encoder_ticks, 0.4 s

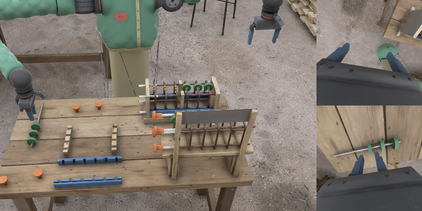R joints 112 71 -120 109 -87 79 -51, 694 -481 92, 0 0 -100, 100 -5 0, 32. L joints 12 105 0 114 108 -95 23, 556 604 330, 0 0 -100, 0 -100 0, 110. Torso joints 611. Base. Camera 1837 -66 1154, -73 10 -68, 13 99 2
3318,2852,682,3292,1061,2941,1472,32,2186,3240,2049,3341,3280,965,2309,110,611,0,0,2048

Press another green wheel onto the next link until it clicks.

3314,2853,681,3290,1057,2938,1470,32,2186,3240,2049,3341,3280,965,2309,110,611,0,0,2048
